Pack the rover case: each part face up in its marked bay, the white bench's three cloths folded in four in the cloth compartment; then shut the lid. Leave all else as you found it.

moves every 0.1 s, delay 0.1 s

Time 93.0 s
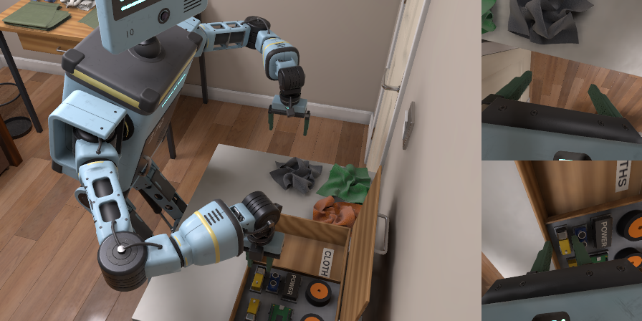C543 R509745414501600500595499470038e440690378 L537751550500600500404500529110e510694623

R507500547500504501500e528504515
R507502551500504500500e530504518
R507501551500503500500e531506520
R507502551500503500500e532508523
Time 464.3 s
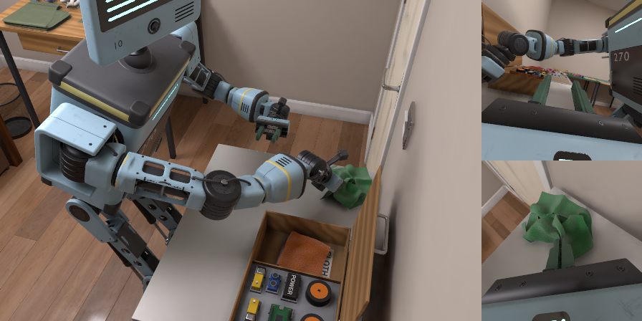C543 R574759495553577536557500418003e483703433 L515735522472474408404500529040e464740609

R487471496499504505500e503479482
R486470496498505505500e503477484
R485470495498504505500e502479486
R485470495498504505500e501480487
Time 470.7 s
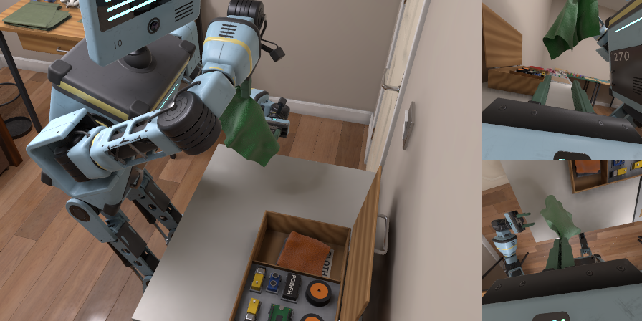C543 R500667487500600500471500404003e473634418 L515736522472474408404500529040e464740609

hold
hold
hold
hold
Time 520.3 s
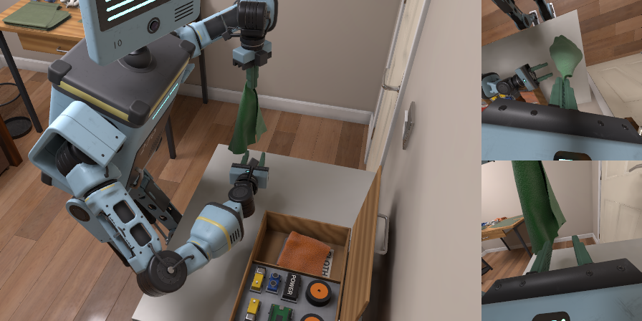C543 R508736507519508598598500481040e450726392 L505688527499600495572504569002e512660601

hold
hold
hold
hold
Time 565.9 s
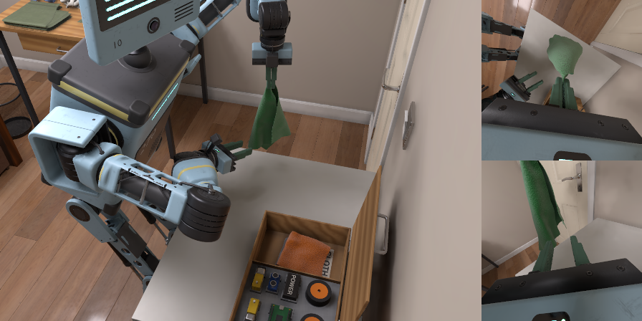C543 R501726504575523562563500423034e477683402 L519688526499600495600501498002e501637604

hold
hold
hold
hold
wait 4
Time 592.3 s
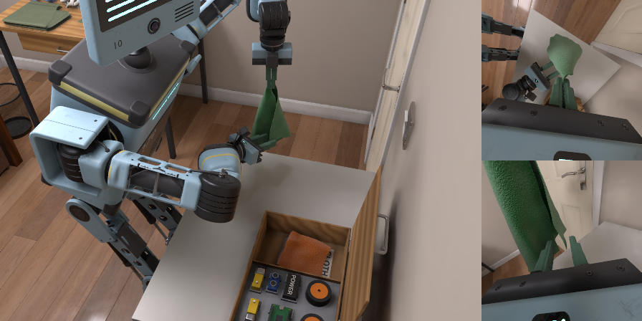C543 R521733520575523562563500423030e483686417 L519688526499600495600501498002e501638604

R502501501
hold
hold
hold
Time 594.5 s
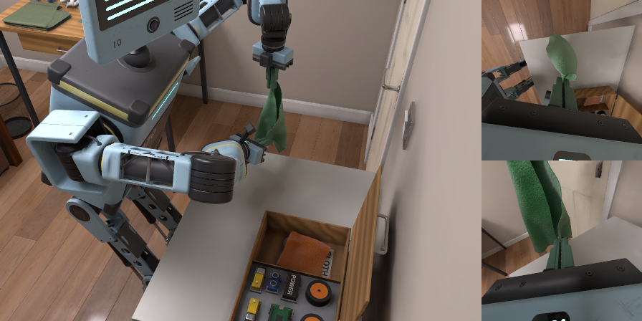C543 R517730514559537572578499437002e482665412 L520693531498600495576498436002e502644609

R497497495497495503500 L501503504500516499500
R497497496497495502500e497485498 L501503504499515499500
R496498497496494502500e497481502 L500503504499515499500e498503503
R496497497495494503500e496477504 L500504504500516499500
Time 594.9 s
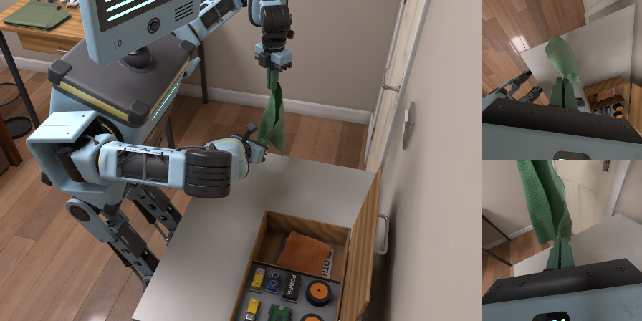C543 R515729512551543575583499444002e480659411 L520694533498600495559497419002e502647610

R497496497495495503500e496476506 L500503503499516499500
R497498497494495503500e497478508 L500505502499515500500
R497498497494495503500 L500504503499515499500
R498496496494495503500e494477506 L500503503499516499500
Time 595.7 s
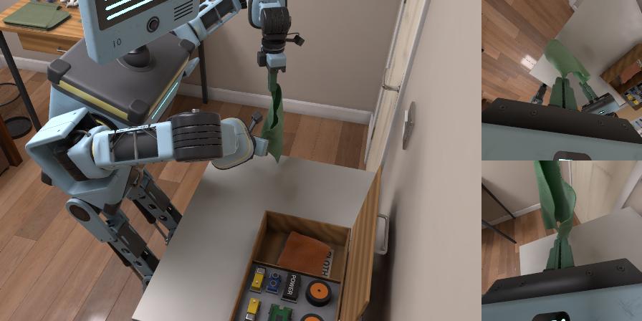C543 R512726509535560572590499457002e476641416 L521698536498600493515494401002e501651613

R497496497494495503500 L500503503499516499500
R496497497494495503500 L500504503499515499500
R497497496495495503500 L500504503499515499500
R498497496495495502500 L500503502499514499500
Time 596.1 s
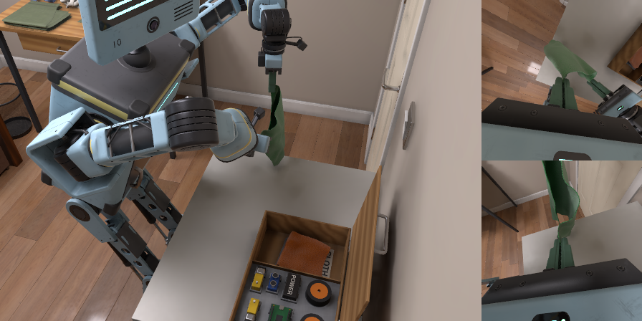C543 R511725508527567569593500464002e474635418 L521699537497600492490492401002e500653615

R498498497496497502500 L500502501500510499500
R498499499497498501500 L500501501500506500500
L500501501500503500500
hold
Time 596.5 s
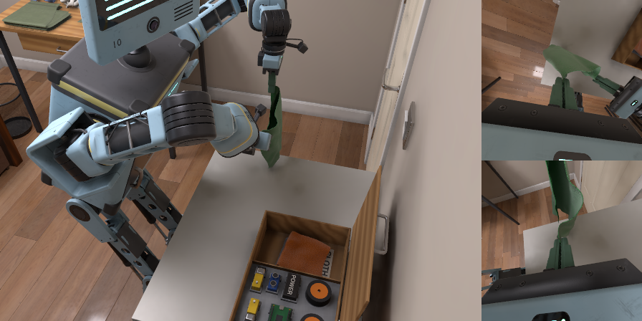C543 R510724507523571567595499467002e473633419 L521700538497600492480491402002e500654616

hold
hold
hold
hold
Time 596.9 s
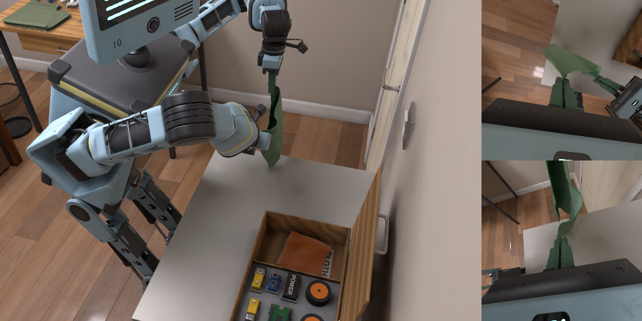C543 R510724507523571567595499467002e473633419 L521700538497600492480491402002e500654616

hold
hold
hold
hold
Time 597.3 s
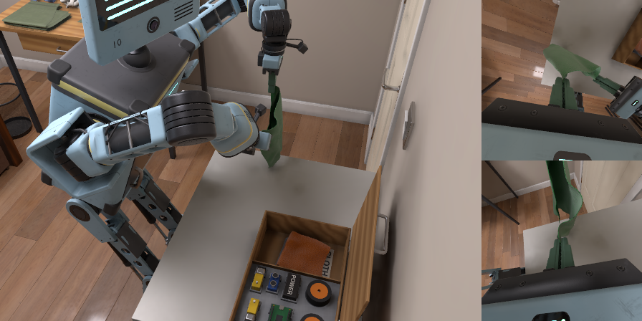C543 R510724507523571567595499467002e473633419 L521700538497600492480491402002e500654616

hold
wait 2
R500499499499500501500 L500500501500502500500
R499498499498500501500 L500501501500505500500
R498497499497499501500 L499502502500508499500
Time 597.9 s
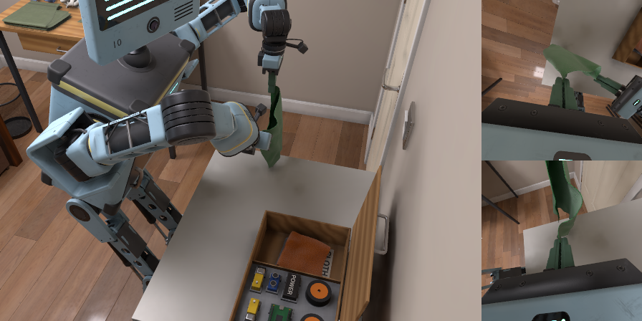C543 R510724507523572566594500467002e472632420 L521700538497600492476491403002e500655616

R498496499495499502500 L498502503500511499500
R498496499494499502500 L498502504500513499500
R497496498494499502500e494489508 L499502504500514499500
R497495498494499502500e495492505 L499503503500514499500
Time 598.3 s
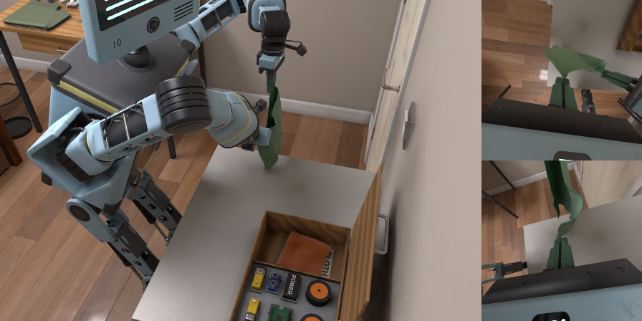C543 R509722506520578560595500469002e470627424 L520701539497600492458492410002e500656617

R498495498494499502500 L499503503501514499500
R498495498494500502500 L499503504501513498500
R497496498494500502500 L498503504500513498500e497501503
R497495498494499502500e496494505 L498502504500514499500e497499503
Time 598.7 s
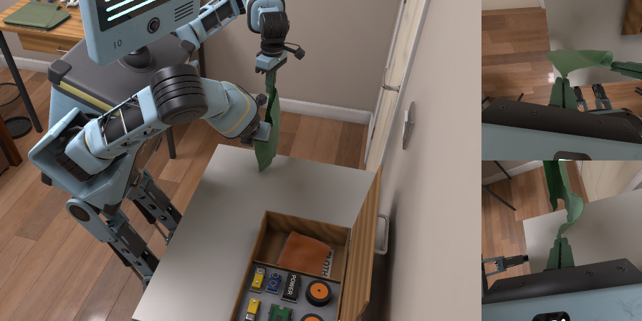C543 R508720505517583552595500469002e467623428 L519703541498600493440493420002e499657618

R497495498494499502500e497496502 L499502503500514499500
R498495497494499502500 L499503503500514499500
R497495498494499502500 L499503503500514499500
R497495498494499502500 L498503504501514499500
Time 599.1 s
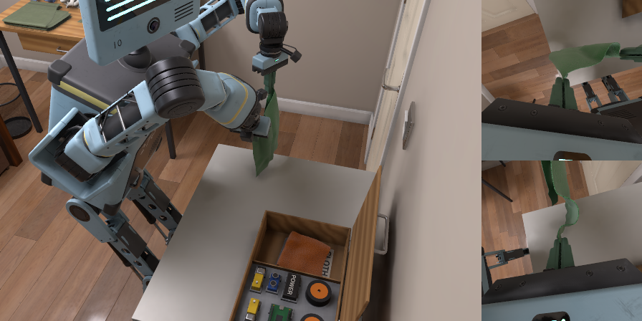C543 R506718504514588545595500470002e466620429 L519704542498600494424494435002e498658619

R497495498494499502500e498497503 L498503504501514499500
R497495498494499502500e499499501 L499503503500514499500
R498496498494500502500e499499503 L499503503500513499500
R497496498494500502500e499498504 L498504504501513499500
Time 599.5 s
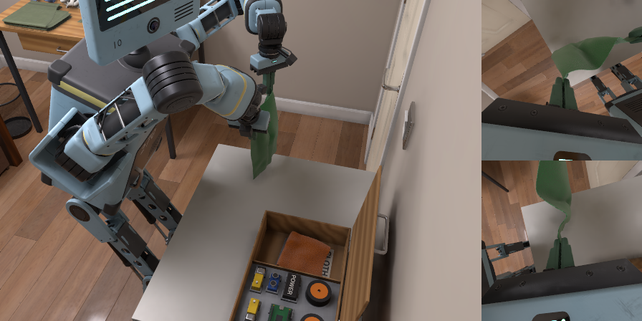C543 R505715503511593536596500471002e465619431 L518705544498600495412496452002e497660620

R496496498494500502500e499498505 L498504505501514499500
R497497498493500502500e500499506 L498504504501514499500
R497498499493499502500 L498504504501514499500
R497497499494499502500 L498504504501514499500
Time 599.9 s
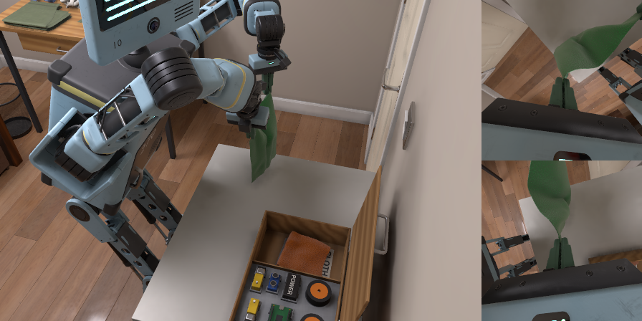C543 R504714502508596527596500471002e465619433 L517707546498600497404498472002e496661621

R497497498494500502500e501500504 L498505504501514500500
R496497498493500502500 L498504504500513500500
R496497498493500502500e501501505 L498504504500513499500
R497497499494500502500e502503504 L497504504501514499500
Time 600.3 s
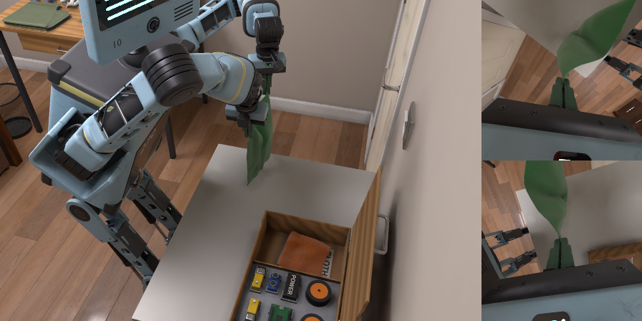C543 R502713501505598517596500471002e465618436 L516709548498600497400498493002e495662623

R497497499494500502500e502503504 L498504503501514499500
R497497498493500502500 L499504503501514499500
R497497498493500502500e503502505 L498504504501514499500
R496496499494500502500 L498504504501513499500
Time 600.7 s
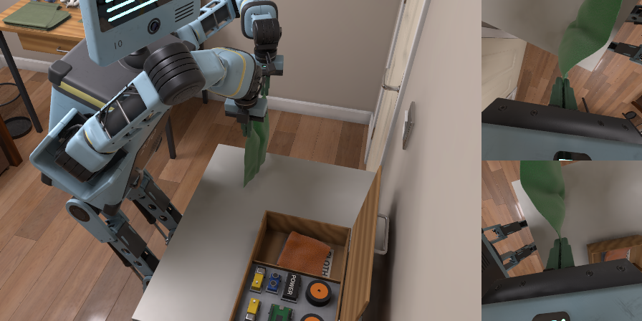C543 R501711501502600507596500471002e466619438 L515711549500600499401500515002e495663624

R497497498495500502500e503503503 L498505504501512500500
R498499498496500501500e504505501 L498504503500509500500
R499499499497500501500e504505499 L499501501500505500500
Re504505498 L500500500500503500500
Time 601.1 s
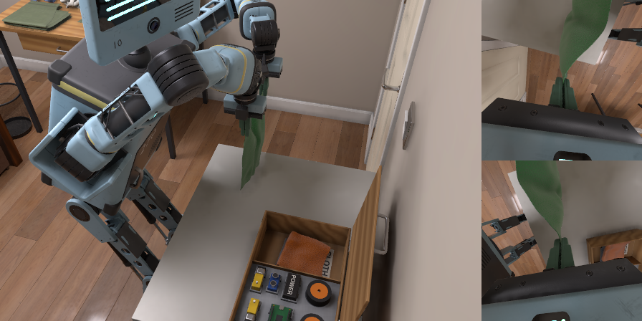C543 R500710500500600501596501471002e467621438 L515712551500600500404500528002e494664625

hold
Re502503497
hold
hold
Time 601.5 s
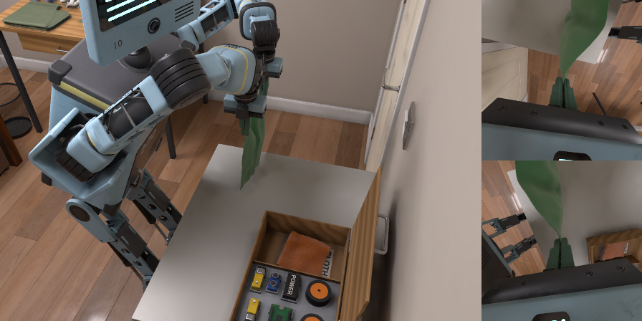C543 R500710500499600501596501471002e468622437 L515712551499600500404500529002e494665625

hold
hold
hold
hold
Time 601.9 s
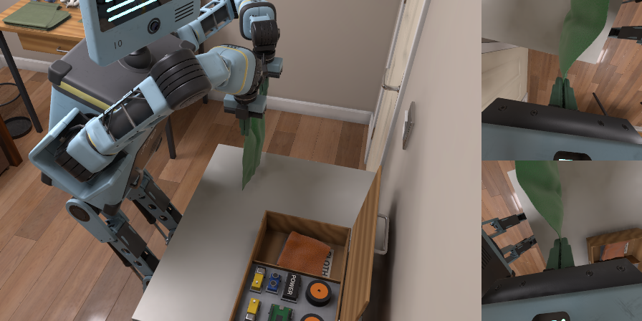C543 R500710500499600501596501471002e468622437 L515712551500600500404500529002e494665625

hold
hold
hold
hold
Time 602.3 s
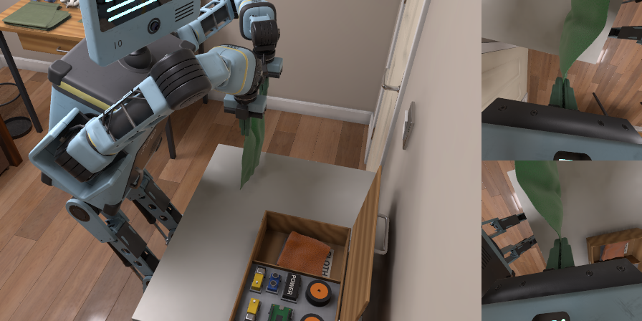C543 R500710500499600501596501471002e468622437 L515712551500600500404500529002e494665625

hold
hold
hold
hold
R499500499
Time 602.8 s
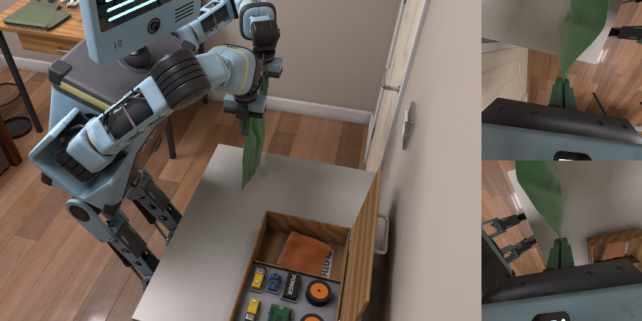C543 R500710500499600501596501471002e468622437 L515712551500600500404500529002e494665625

R498500497499499499500e502502496
R498500496e503503493
R498500496e503504492 L500500500
R498501496e503505492
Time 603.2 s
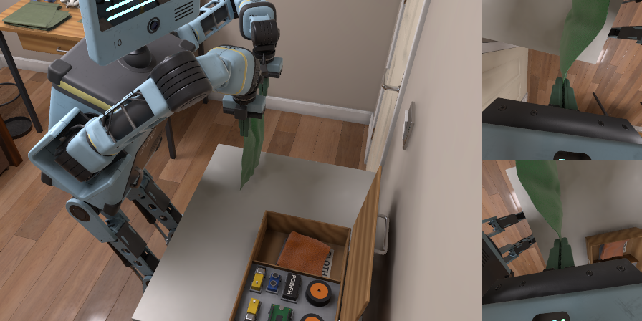C543 R499710499500600500596499472002e469623436 L515712551500600500404500529002e494664625

R499500496e503505492
R499500497e503505493
R499500498e503505493
R499500498e503505494
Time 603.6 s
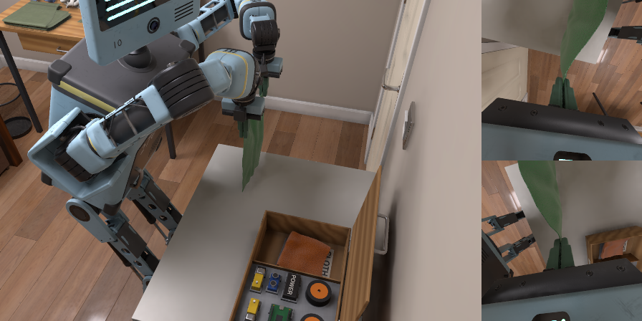C543 R498710497500600500596500472002e470626432 L515712551500600500404500529002e494664625

R500500497
hold
R499500498
R499500498
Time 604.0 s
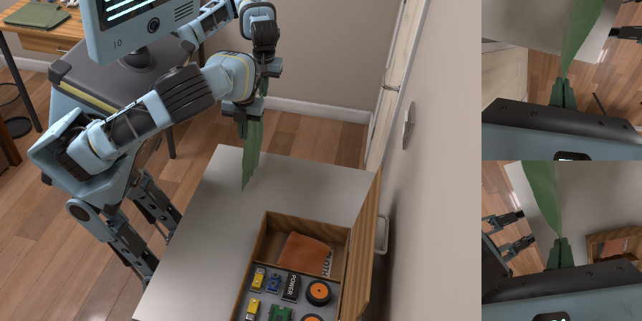C543 R498710496500600500596500472002e471626430 L515712551500600500404500529002e494664625

R499500498
R499500498
R500499498
R500499498
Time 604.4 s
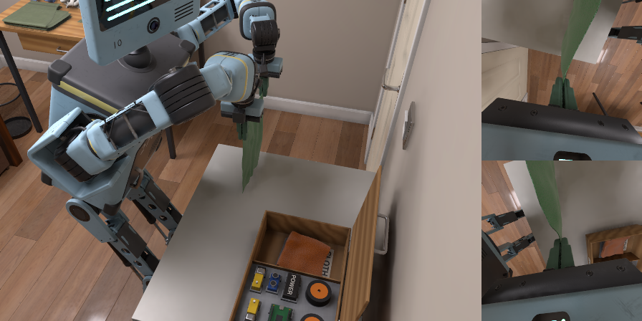C543 R498710495500600500596500472002e470626429 L515712551500600500404500529002e494664625

R499500498
R499500498
R500500498
hold
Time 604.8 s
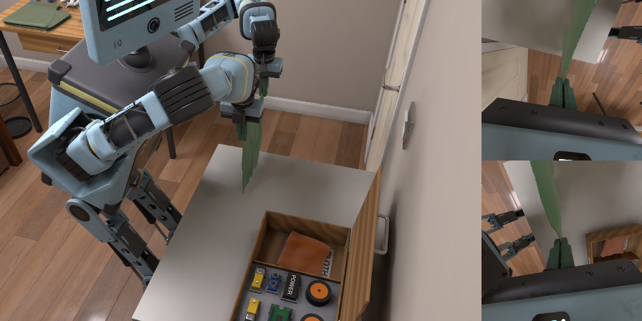C543 R498710494500600500596500472002e470626428 L515712551500600500404500529002e494664625

hold
hold
hold
R500501501 L501501502502500499500
R500503502 L501502504504500499500
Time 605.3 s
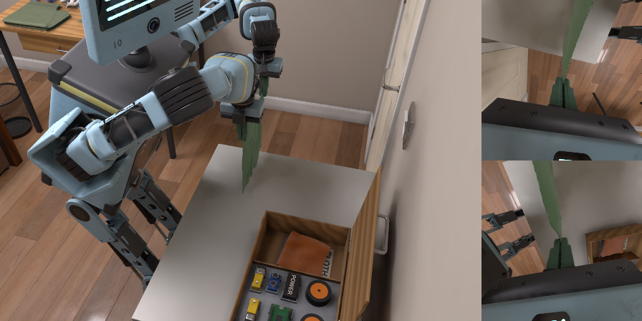C543 R498710494500600500596500472002e470626428 L515712551500600500404500529002e494664624

R502505503 L503505506505500498500
R505506503 L505506506506500498500
R507506501 L507507503504500499500
R509507499500501500500 L509508500502500499500
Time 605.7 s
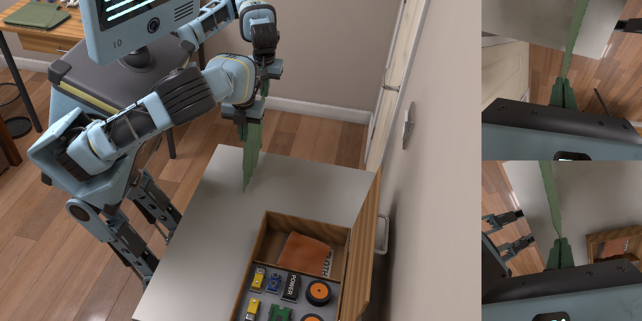C543 R499712495500600500596500472002e472628430 L516714553502600508404500529002e496664623

R510508498 L510508498
R510508497 L511508497e505498495
R510508497 L511508497
R510509497e503505501 L510508497
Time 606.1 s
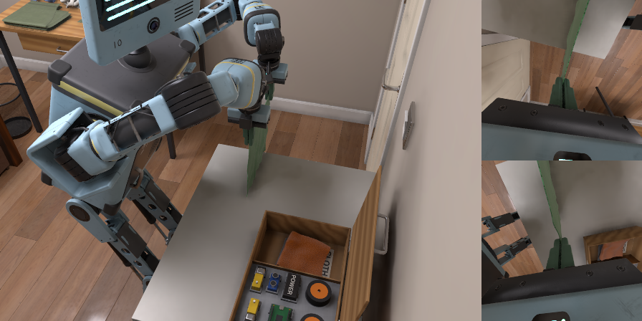C543 R503716494500600500596500471002e474631430 L521718552503600509404500529002e498664621

R510509497e503505502 L509509497
R509508497 L510508497
R509508497 L510508497
R510509497 L509509498
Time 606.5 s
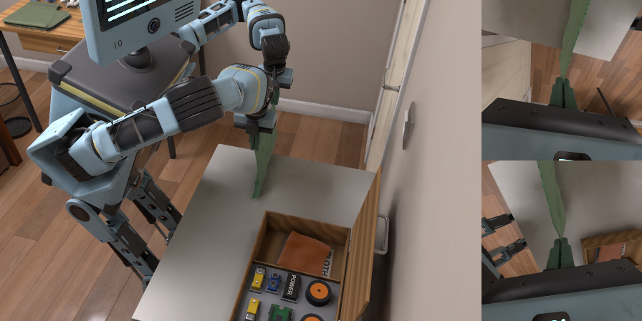C543 R508719493500600500596500471002e476634430 L525722551503600509404500529002e500666619

R510509497 L509509498
R510509497 L510509497
R509509497 L510509497
R509509497 L510508497
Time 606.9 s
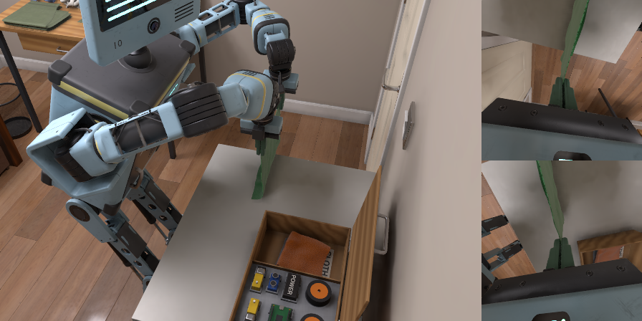C543 R512724492500600500596500471002e478638430 L529726549503600509404500529002e502667617

R509509497 L509508497
R509509497 L509509497
R510508497e503505503 L510509498
R510509498 L510508498
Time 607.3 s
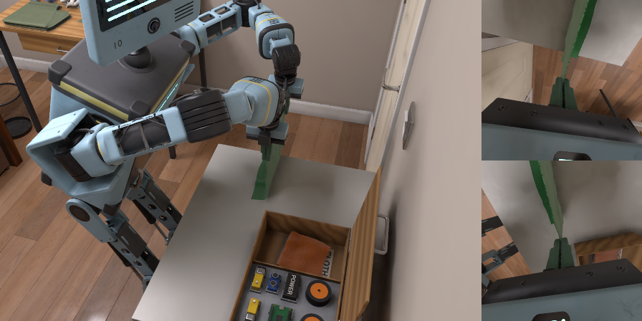C543 R516727490500600500596500471002e479641431 L534730548503600509404500529002e504668615

R510509498 L510508497
R510509497 L510509497
R510507496 L510507497
R510507496 L510507497
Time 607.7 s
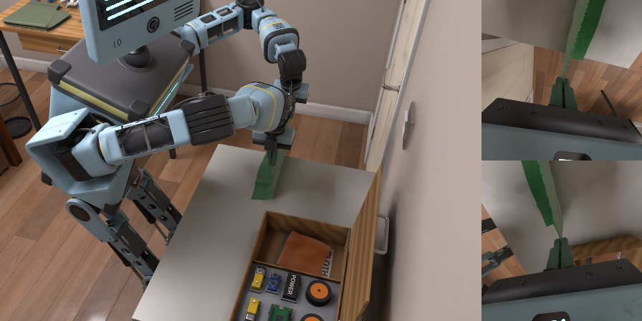C543 R521731489500600500596500471002e481645431 L538733547503600509404500529002e506669612

R510507497 L511507497
R511508497 L511507497
R511508497 L511507497
R510508497 L511508497e505499493
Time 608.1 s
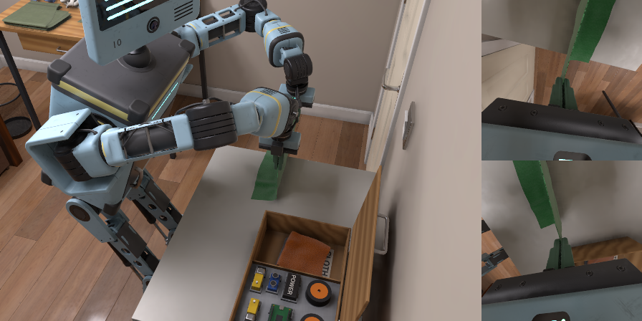C543 R525734488500600500596500471002e483649432 L543737546503600509404500529002e508670609

R511507496 L510507497
R511507496 L510507496
R510507497e502505505 L511508497
R510508497e502505506 L511507497
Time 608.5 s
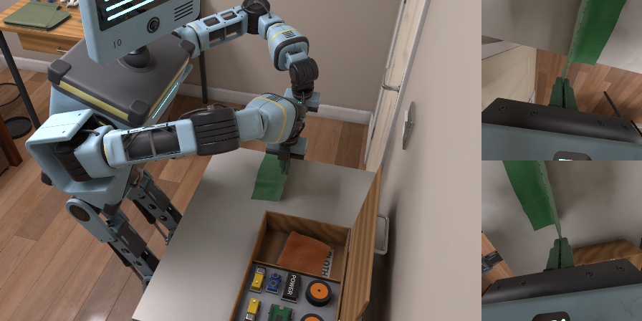C543 R530738486500600500596500471002e484653433 L547740544503600509404500529002e511671606

R511508497e503509504 L511507497
R510508497 L511507497
R510507497 L510508497
R510506497 L509506497
